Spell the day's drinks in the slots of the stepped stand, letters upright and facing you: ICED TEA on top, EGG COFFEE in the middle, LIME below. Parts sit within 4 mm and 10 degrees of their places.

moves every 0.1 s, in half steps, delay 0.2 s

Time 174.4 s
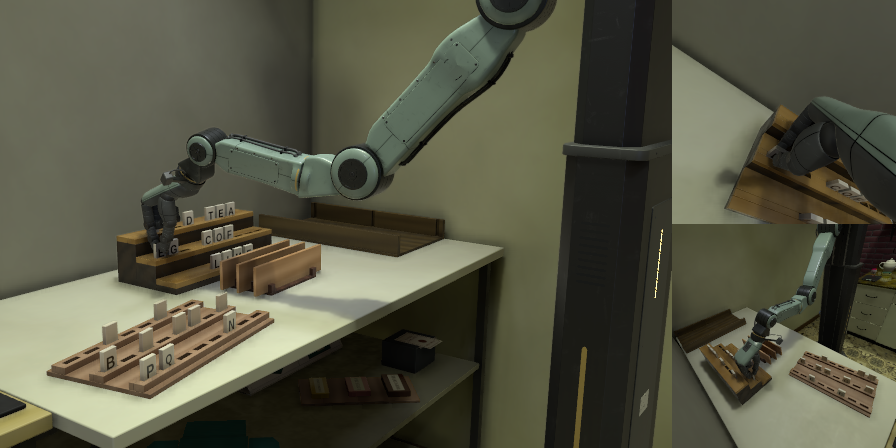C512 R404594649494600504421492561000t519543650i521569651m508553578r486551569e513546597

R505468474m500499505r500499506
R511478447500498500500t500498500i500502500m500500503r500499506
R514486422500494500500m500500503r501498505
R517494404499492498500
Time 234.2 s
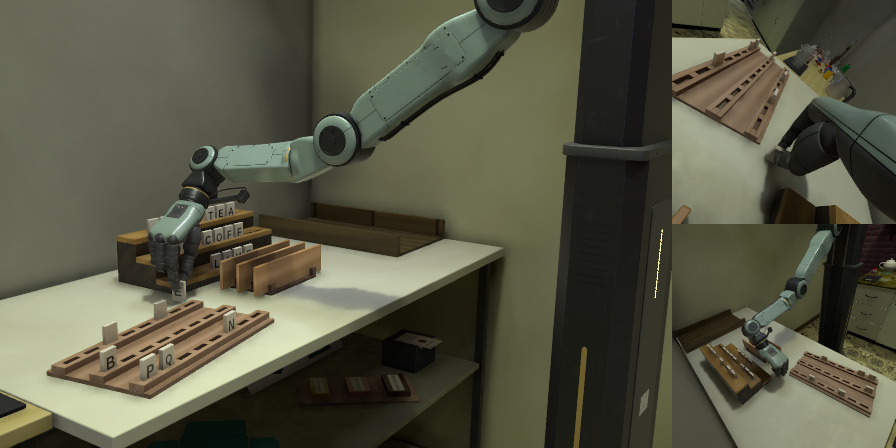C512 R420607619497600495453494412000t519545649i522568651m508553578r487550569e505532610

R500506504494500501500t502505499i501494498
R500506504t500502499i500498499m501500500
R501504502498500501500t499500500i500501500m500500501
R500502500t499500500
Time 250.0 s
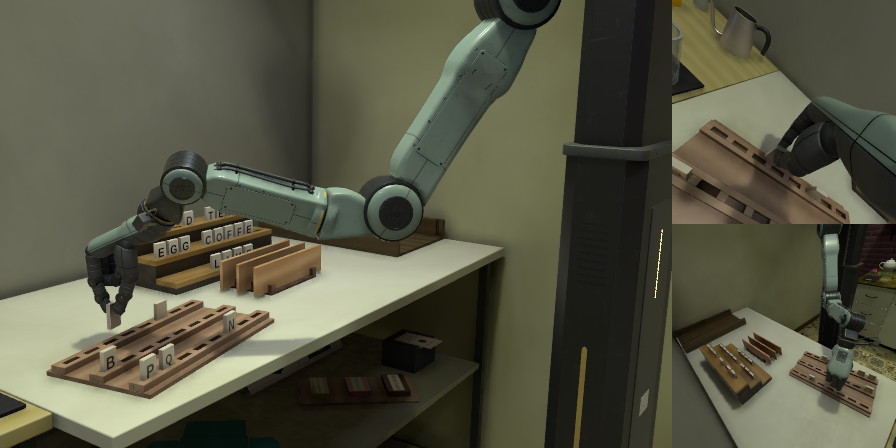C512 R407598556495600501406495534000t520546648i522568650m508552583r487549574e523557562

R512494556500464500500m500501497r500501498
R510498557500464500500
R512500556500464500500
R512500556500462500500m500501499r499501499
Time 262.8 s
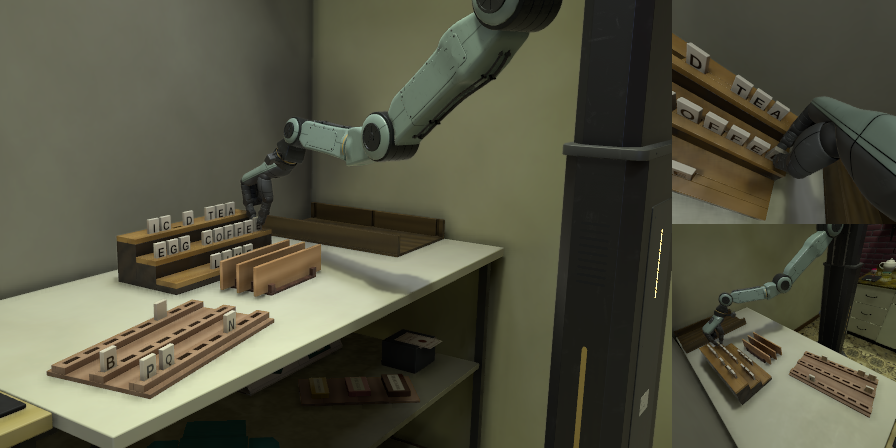C512 R450594722496600503421495562000t519542649i522567651m508554578r486551570e528533635

Rt500499500i500501500
R500484500t500495500i499506500m500500501
R501470497t500494500i499508499m500498504r500498505
R497466488t500496500m500499504r500499506
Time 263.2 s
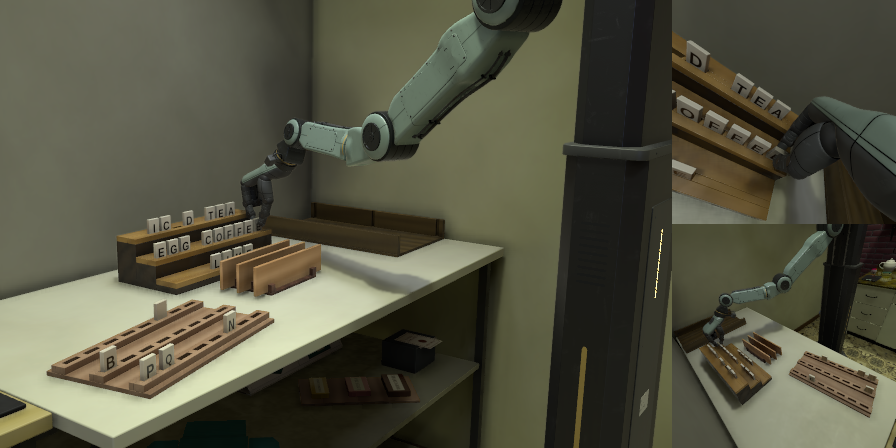C512 R450594722496600503421495562001t519541649i522568651m508554578r486551570e528533635

R494472474499498498500m500500503r500499506
R490478448t501501500i500501500m500498505r501499505
R486484425500496500500m500498505r501499504
R480492407m500499505
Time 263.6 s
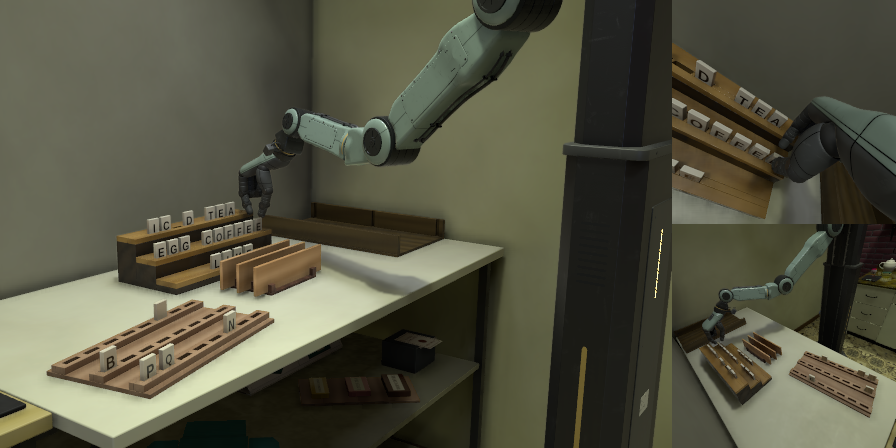C512 R449587718497600503421495561009t519536649i521575650m508553583r486550576e528535633

R478494399498496501500t500501500
R477500395497496499500m500501502
R477502395499496498500m500501502
R479504394499494498500
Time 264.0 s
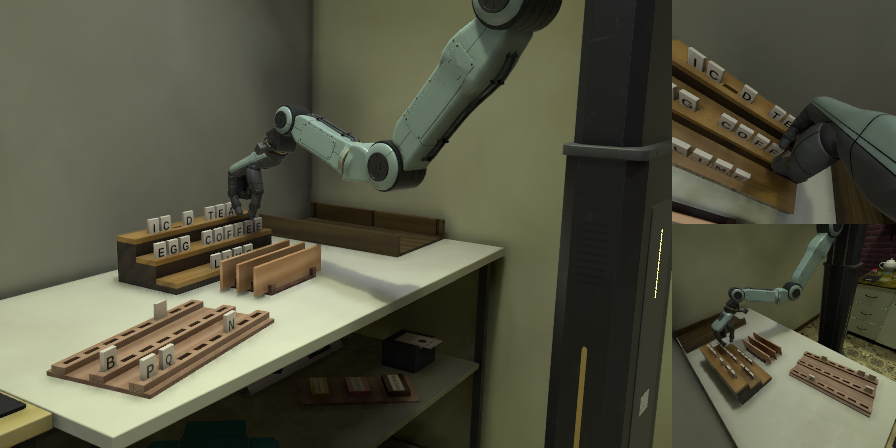C512 R444585697496600503419495559007t520537649i521575650m508551588r487549579e530546621

R479504394
R477504395498496501500
R478506397498494501500
R478508397499494498500
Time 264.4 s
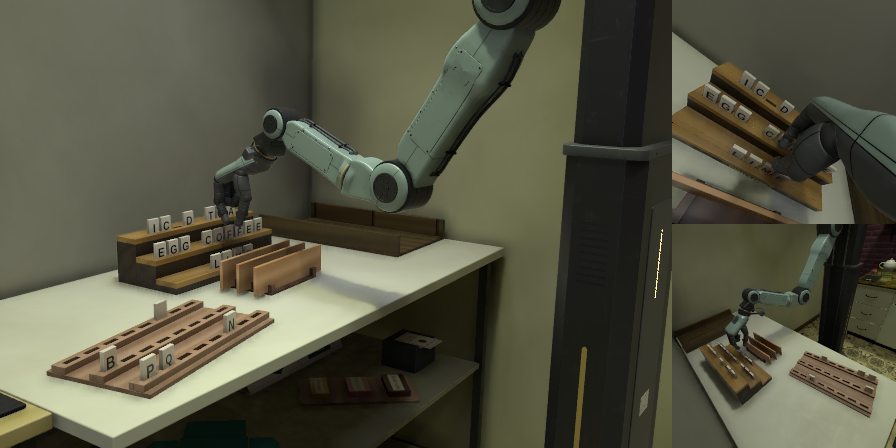C512 R440585674496600503418495557007t520538649i521575650m508552590r487549579e532554607

R478508397499496498500
R478508397498496501500
R478510397498494501500
R478510397
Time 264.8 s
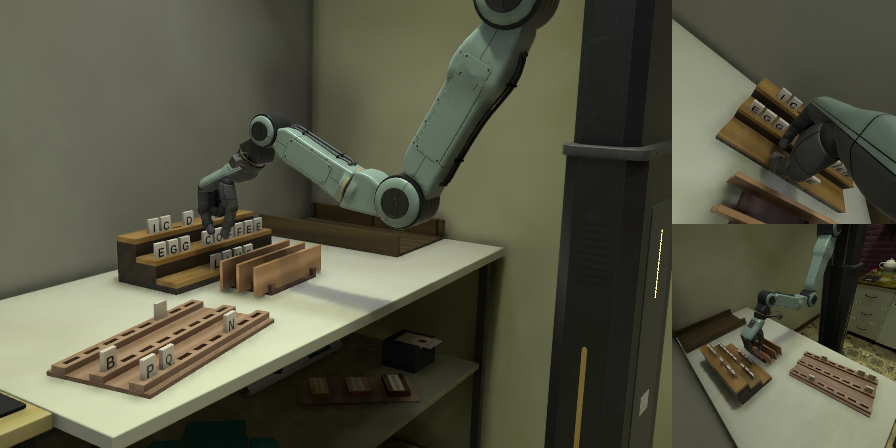C512 R435587651496600503416495554007t520538649i521575650m508552590r487549579e534559596

R478510399499496498500
R478512397499494498500
R478512397498494501500
R479514398498496501500
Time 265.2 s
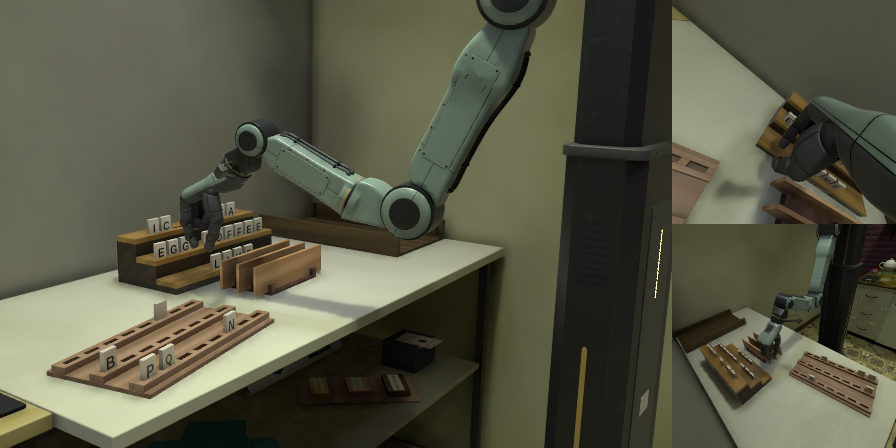C512 R430589628496600503414495551007t520538649i521575650m508552590r487549579e536562587

R479514398498496501500
R479518398500496500500
R479520401500496500500
R480522407498496501500
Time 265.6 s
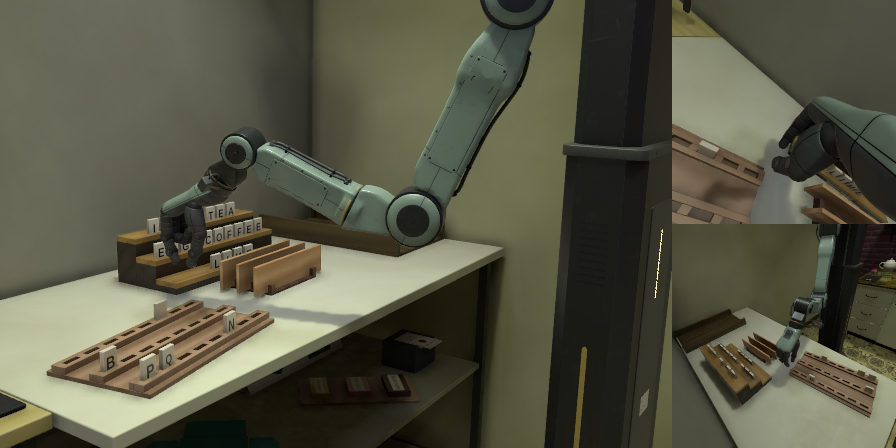C512 R425592605495600503412495548007t520538649i521575650m508552590r487549579e537563579

R483524420498496501500
R490524443
R494520466
R496512486
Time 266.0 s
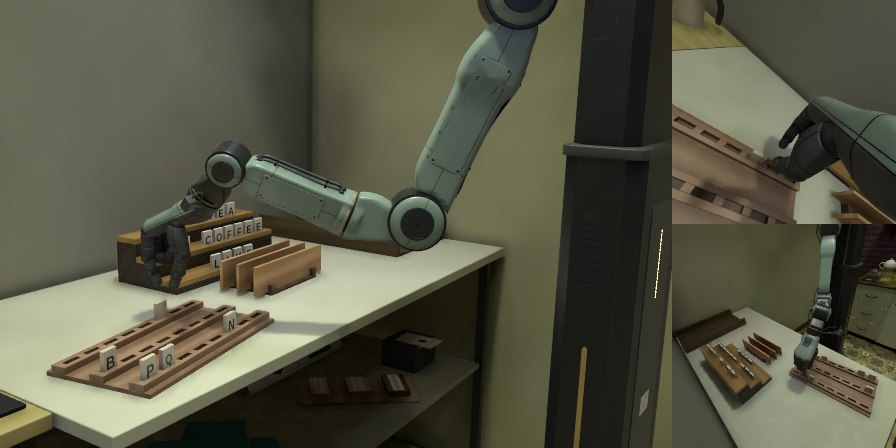C512 R421597586495600503411495545007t520538649i521575650m508552590r487549579e536563572

hold
hold
hold
hold
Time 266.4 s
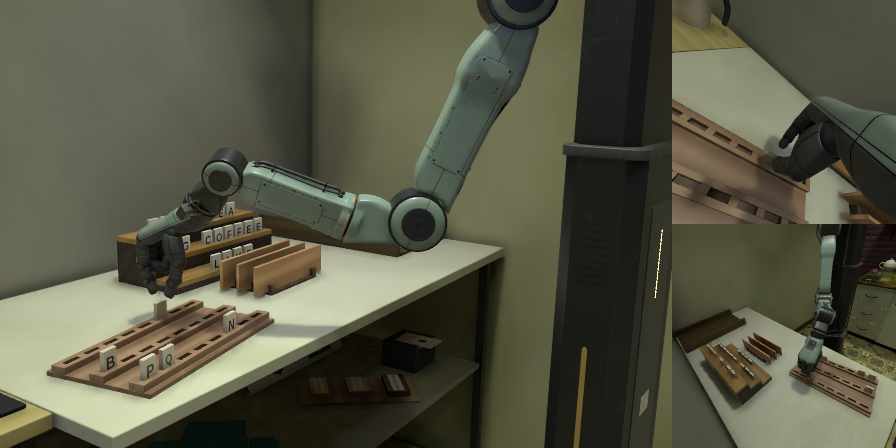C512 R420600583495600502411495545007t520538649i521575650m508552590r487549579e536563571

hold
R503502501
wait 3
R497510495500498500500
R495520491500496500500t500502500
